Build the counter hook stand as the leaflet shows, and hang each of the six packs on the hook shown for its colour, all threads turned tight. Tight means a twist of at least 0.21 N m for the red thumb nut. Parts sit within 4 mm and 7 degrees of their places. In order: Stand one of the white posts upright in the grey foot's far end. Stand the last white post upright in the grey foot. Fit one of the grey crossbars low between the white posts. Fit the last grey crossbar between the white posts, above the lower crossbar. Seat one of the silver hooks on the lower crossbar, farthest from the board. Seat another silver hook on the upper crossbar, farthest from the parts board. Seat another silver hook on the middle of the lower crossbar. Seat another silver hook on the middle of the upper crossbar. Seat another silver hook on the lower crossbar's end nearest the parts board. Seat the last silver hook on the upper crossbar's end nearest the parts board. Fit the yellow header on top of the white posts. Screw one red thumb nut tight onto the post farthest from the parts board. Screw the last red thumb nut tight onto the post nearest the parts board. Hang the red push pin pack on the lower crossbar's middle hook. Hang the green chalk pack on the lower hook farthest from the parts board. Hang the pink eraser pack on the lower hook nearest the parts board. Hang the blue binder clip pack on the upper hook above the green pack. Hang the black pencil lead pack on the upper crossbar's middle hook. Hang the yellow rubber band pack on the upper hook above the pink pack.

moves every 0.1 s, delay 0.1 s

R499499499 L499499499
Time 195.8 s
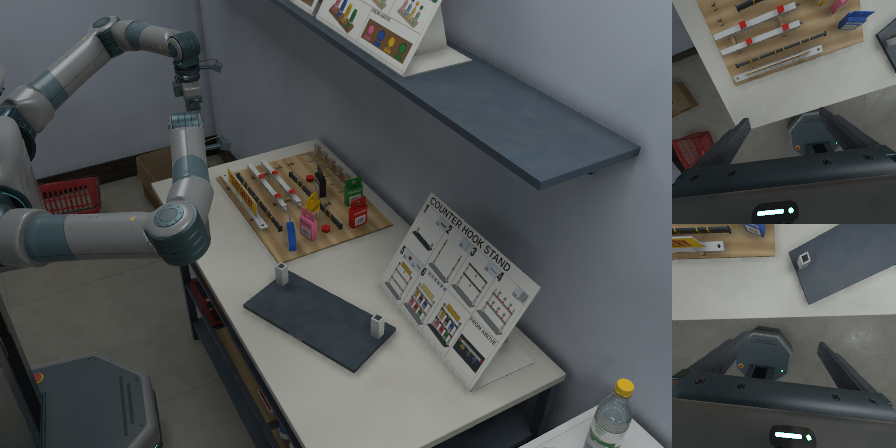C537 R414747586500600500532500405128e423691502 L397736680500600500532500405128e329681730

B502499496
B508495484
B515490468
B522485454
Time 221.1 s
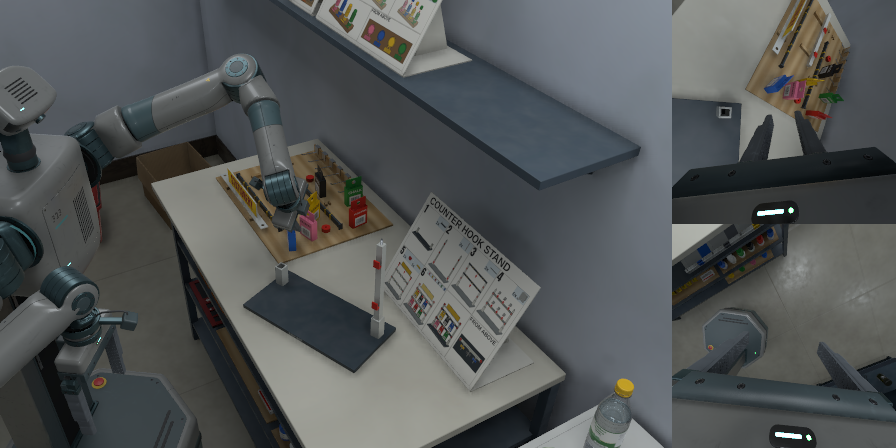C537 R393747448500600500488500401128e334704392 L474762613509578561525439575040e439674644

L490503542498478489497
L490503543499477489500e490501530
L491503543499477489500e489501530
L491503543500477489500e489501529
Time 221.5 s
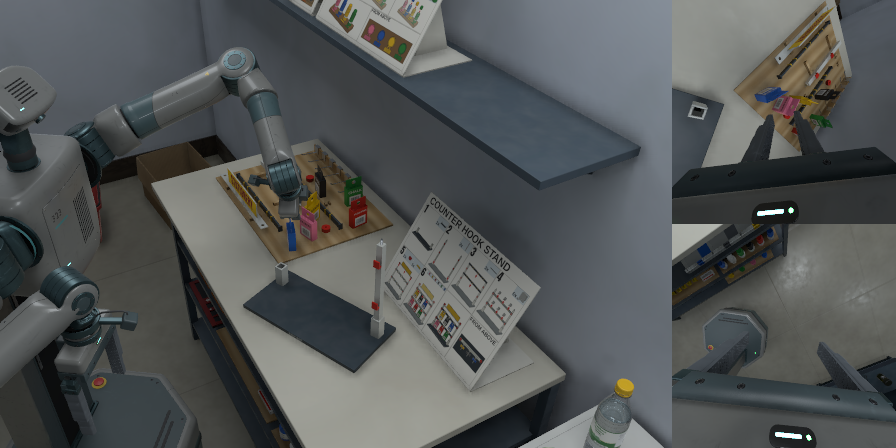C537 R393747448500600500488500401128e334704392 L472763625504579561500438579037e436674653

L491503543500478489500
L491504543501478489500
L491504543501478489500
L492504543501477489500
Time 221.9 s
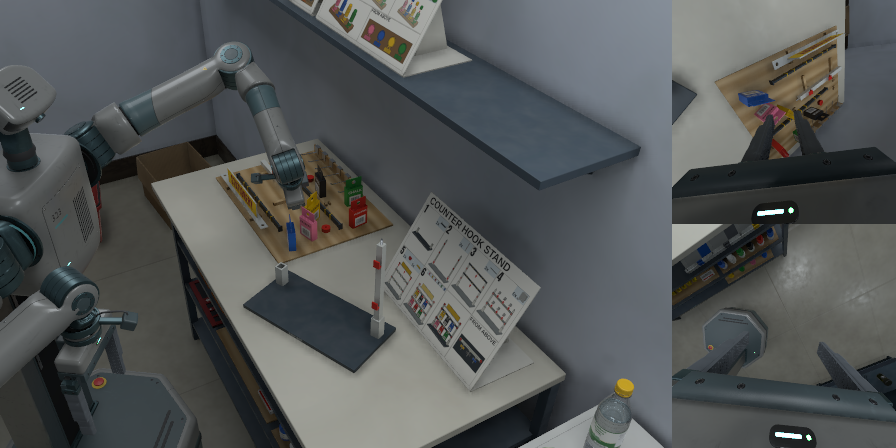C537 R393747448500600500488500401128e334703392 L469765639498579562473440575037e432675663

L492504543501477488500
L492504543502478488500
L492505543503478488500
L492505543503478489500e486505523
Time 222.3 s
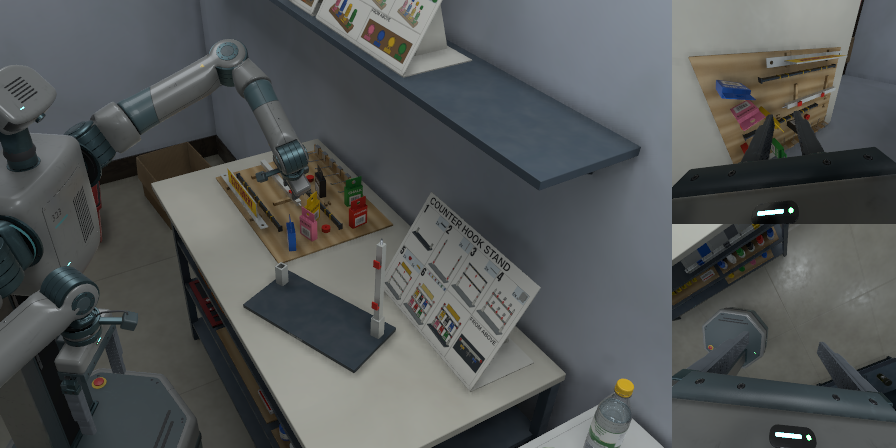C537 R393747448500600500488500401128e334703392 L466767655492578562444445562037e426678676

L492505543503478489500
L492505542503478488500
L492505542504478488500
L492506542505478488500
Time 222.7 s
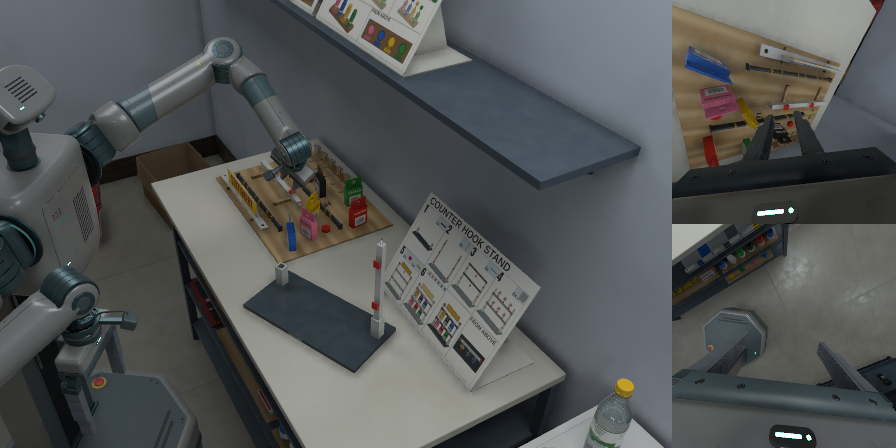C537 R393747448500600500488500401128e334703392 L464769669486577562423452543037e420680684

L492507542505478489500
L491507542505478489500
L491508542505479489500
L491508542506479488500
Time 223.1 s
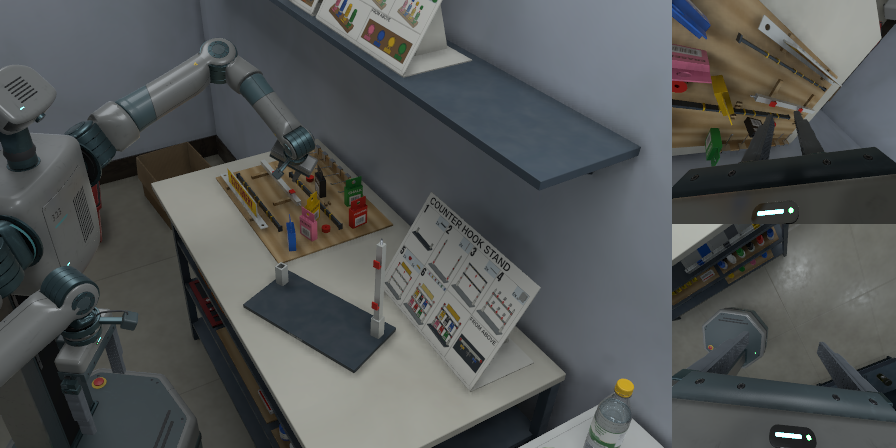C537 R393747448500600500488500401128e334703392 L462771681481576562411460522037e417683689

L491509541506479488500e485519520
L490509541507478488500e484523521
L490510540507479488500e487524518
L489512540508479489500e488519515
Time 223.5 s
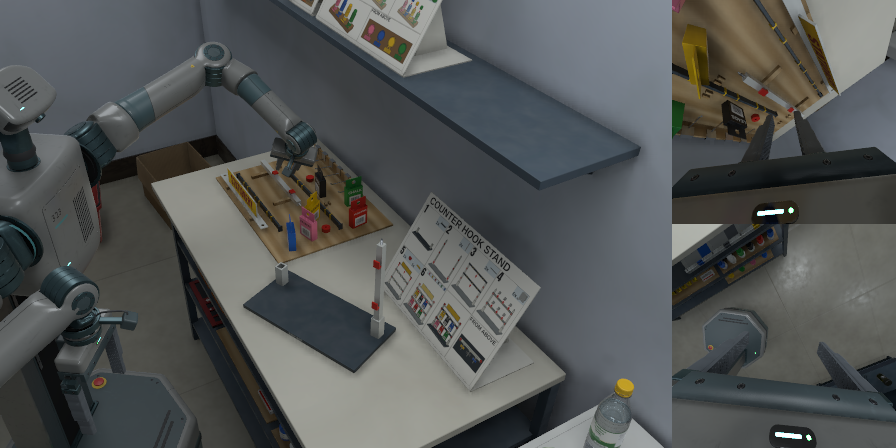C537 R393747448500600500488500401128e334704392 L459774695476575562404472497037e411688696

L489514539508479489500e489514512
L488517538508479488500e489517512
L488520535508480488500e491522511
L487525532508481489500e493523509
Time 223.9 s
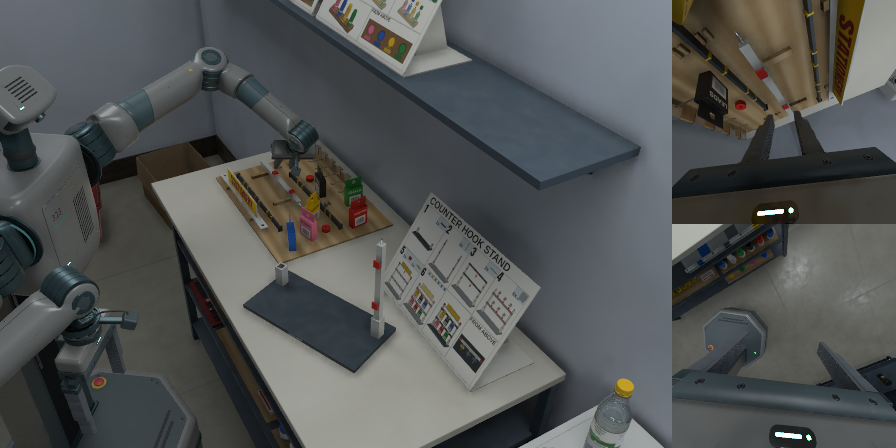C537 R393747448500600500488500401128e334704392 L456779707471573562405486471037e407694701

L488529528508483490500e496523506
L491529520506487493500e499522503
L494525511e500522502
L497516505502497498500
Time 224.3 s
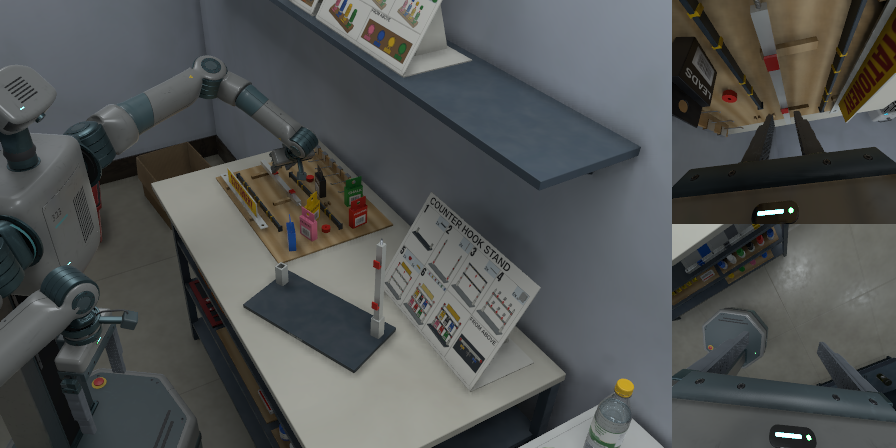C537 R393747448500600500488500401128e334703392 L452789716466571562412499453037e405703704

hold
hold
hold
hold
hold
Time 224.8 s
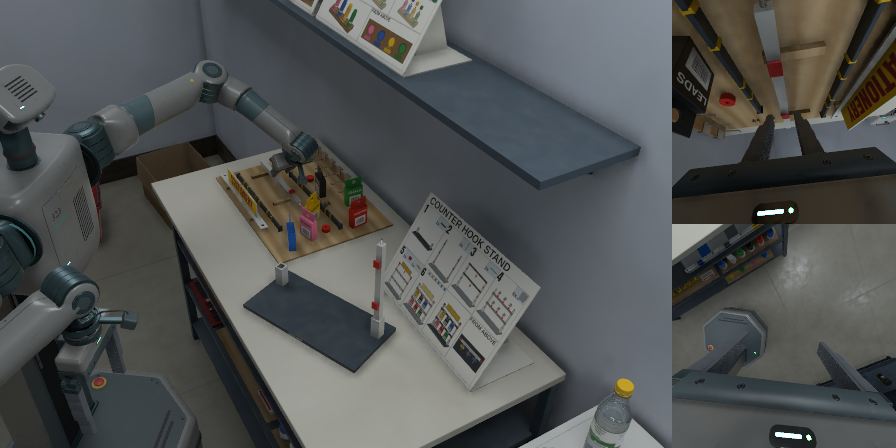C537 R393747448500600500488500401128e334703392 L452792717466571562412500452037e404705704

hold
L500500498
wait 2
L499499499
hold
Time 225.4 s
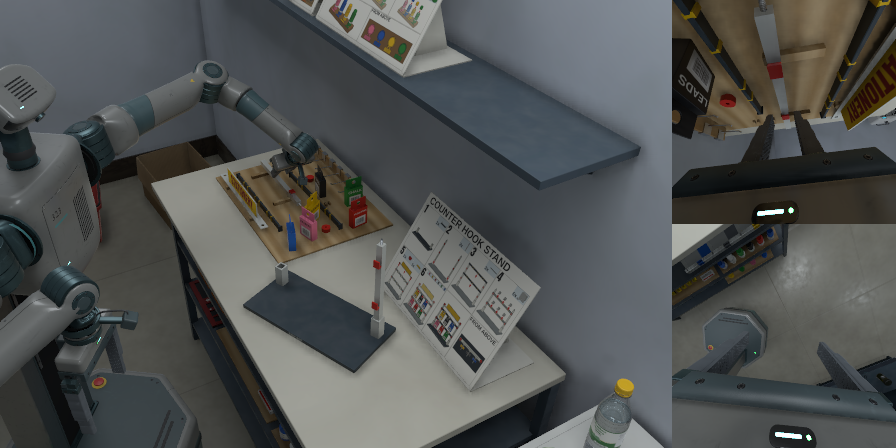C537 R393747448500600500488500401128e334703392 L452792716466571562412500452037e405705704

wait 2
L499504500
L499510499
L499517499
L499521499
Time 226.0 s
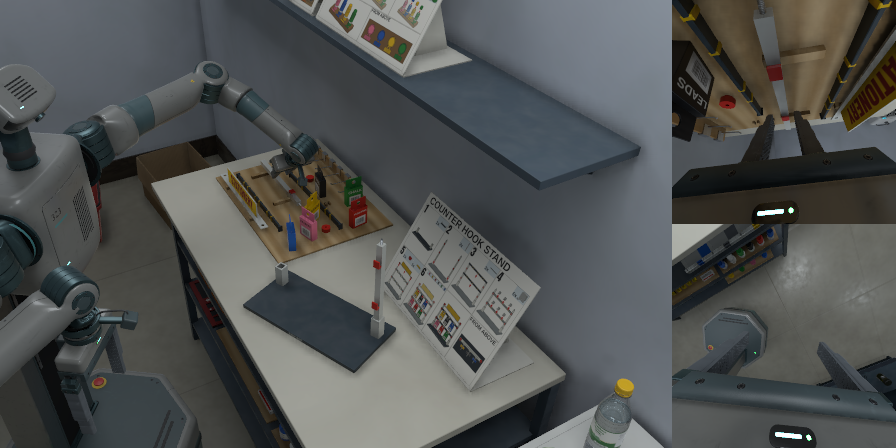C537 R393747448500600500488500401128e334703392 L452793716466571562412500452037e405706704

L499521500
L499518500
L499511500
hold
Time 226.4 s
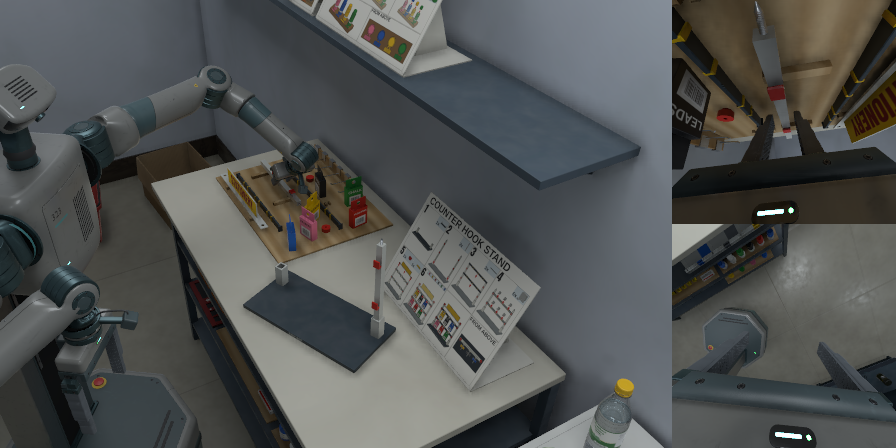C537 R393747448500600500488500401128e334703392 L452801716466571562412500452037e407709702

L499501500500500499500
L499500500500500499463
hold
hold
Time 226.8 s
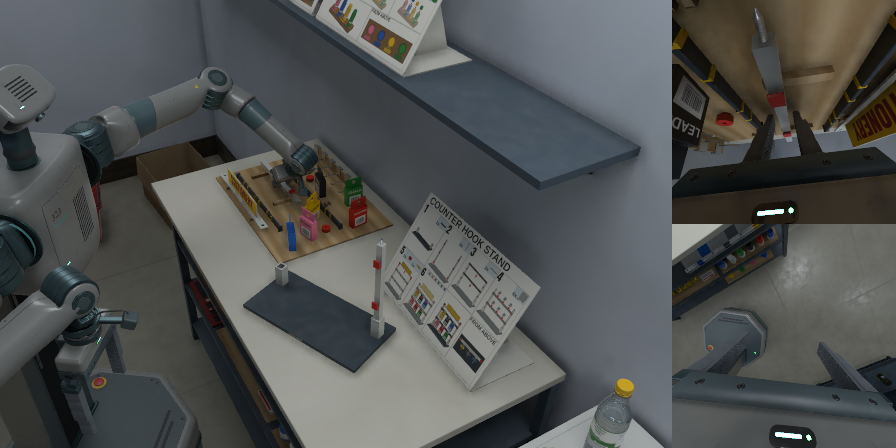C537 R393747448500600500488500401128e334703392 L452802716466571562412500452019e407710702

hold
L499498500
L499489500
L499479499
L499465495498504502500
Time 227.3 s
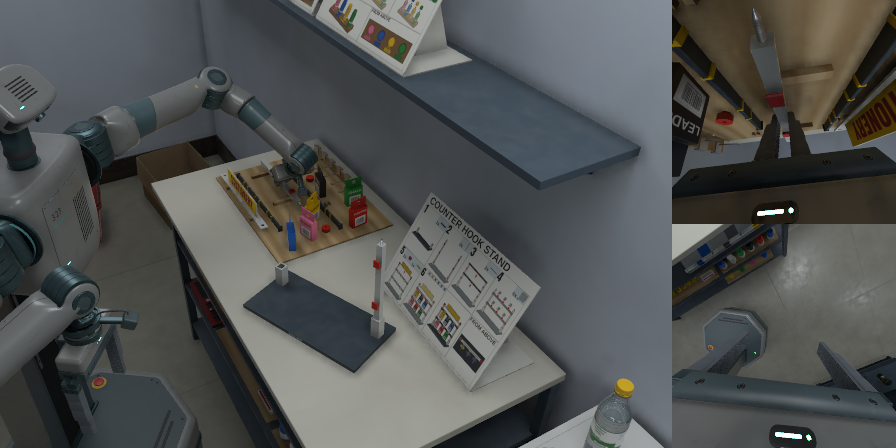C537 R393747448500600500488500401128e334703392 L452799716467571562412500452015e406709703

L499456490496509505500e492479505
L500457486494514509500e493481504
L500464484493517511500e495482502
L500472482492519512500
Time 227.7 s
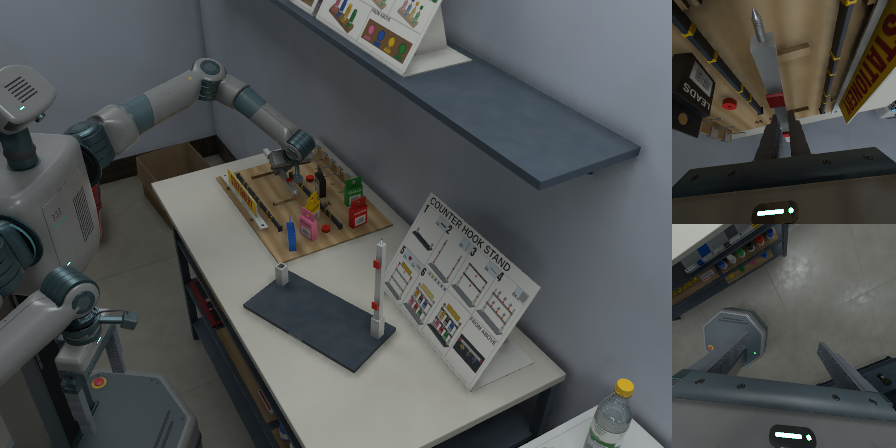C537 R392747448500600500488500401128e334704392 L452787713469572562408493462015e403704705

L501476481492521512500
L501478480492521512500
L500479479493521512500
L500480478493521512500
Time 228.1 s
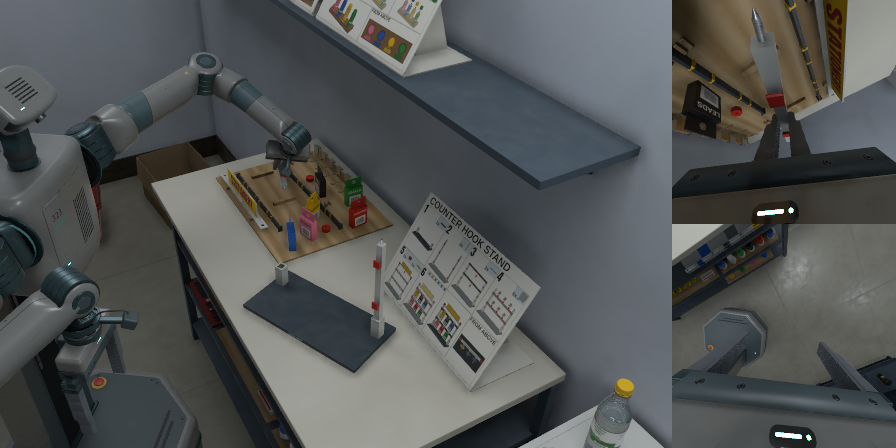C537 R393747448500600500488500401128e334704392 L453780707474574562404478486015e402700706

L500480477493522512500
L501481477494522512500
L501481477494522512500
L501482476495522512500
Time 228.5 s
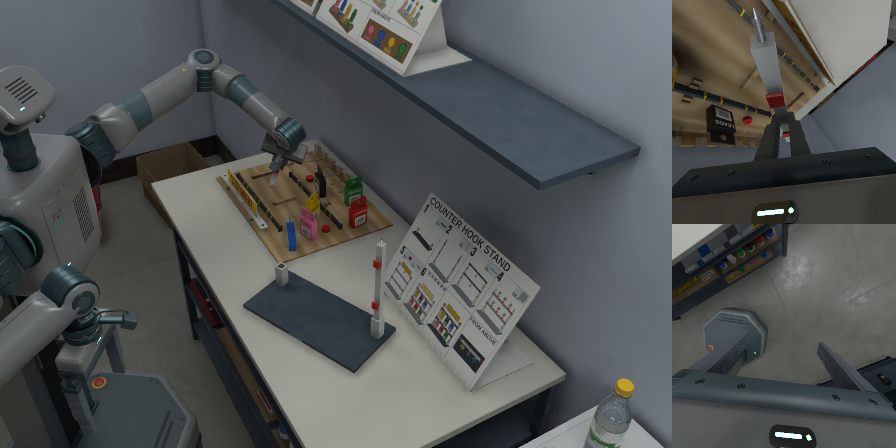C537 R393747448500600500488500401128e334704392 L453774699480576562407465513015e401697706

L501482476495522511500
L501483475495522511500e506486493
L501483475495522512500e507488493
L501483475496522512500e508488492
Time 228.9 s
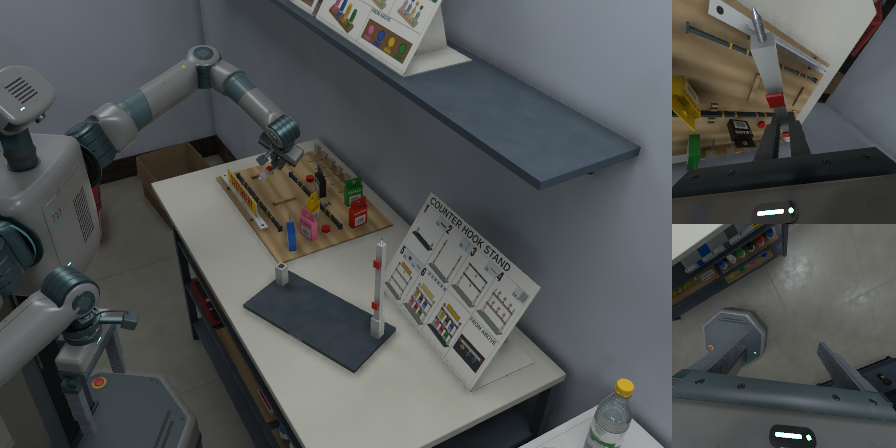C537 R393747448500600500488500401128e335704392 L454768691486577562419454538015e402694704

L502484475496522512500e508489492
L502485475497522512500e509489491
L502485475497522512500e509488490
L501485475498522511500
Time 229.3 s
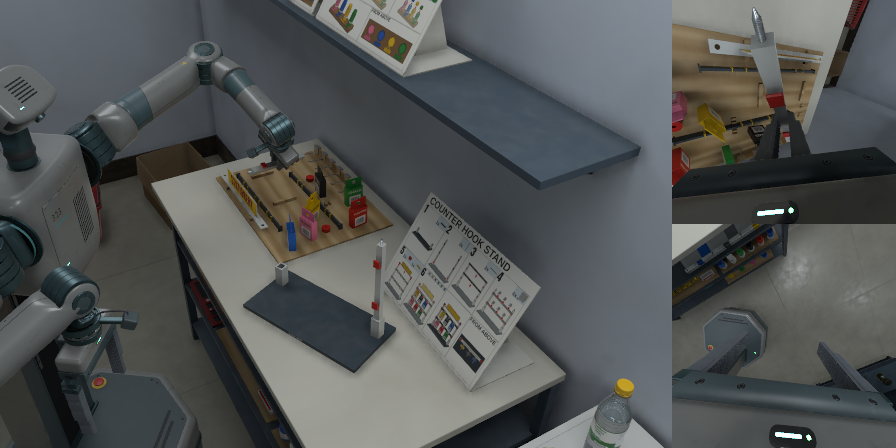C537 R393747448500600500488500401128e334704392 L455763682491578562442446560015e405689701

L501485474498522511500
L501485474498522511500
L502485474498523512500
L502486474499523512500
